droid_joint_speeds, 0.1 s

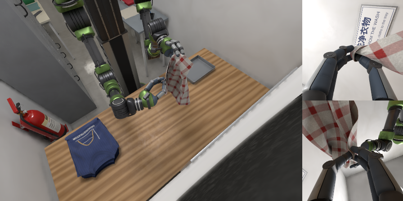R joints 8 38 80 83 -75 -142, 671 -70 521, -26 96 12, -96 -27 11, 0, tips 0 -5 146, 12 3 147, -12 3 148. L joints -23 30 126 -9 -87 6, 679 17 636, 93 -19 31, 29 -10 -95, 0, tips 0 4 145, 12 -5 147, -12 -2 146. Torso joints 707. Base. Camera 1013 -329 1049, -46 25 -85, 58 81 -8

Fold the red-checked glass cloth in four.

[0.00, 0.00, 0.00, 0.00, 0.00, 0.00, 1.00, 0.000, 0.000, 0.000, 0.000, 0.000, 0.000, 0.000, 0.000, 0.000, 0.00, 0.00, 0.00, 0.00, 0.00, 0.00, 1.00, 0.000, 0.000, 0.000, 0.000, 0.000, 0.000, 0.000, 0.000, 0.000, 0.000, 0.000, 0.000, 0.00]
